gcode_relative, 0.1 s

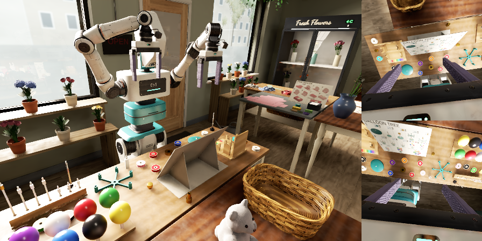R 333 -165 554, 0 0 -100, 0 -100 0, 128. L 510 103 521, 0 0 -100, 0 -100 0, 128. Base. Camera 1175 -701 733, -68 63 -38, 67 74 3

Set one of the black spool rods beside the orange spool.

T1 G91 G1 X0.5 Y-5.4 Z-5.0 A0.0 B-0.3 C-0.5 S128.0
T2 G91 G1 X-2.9 Y5.1 Z-3.6 A0.0 B0.0 C0.3 S128.0
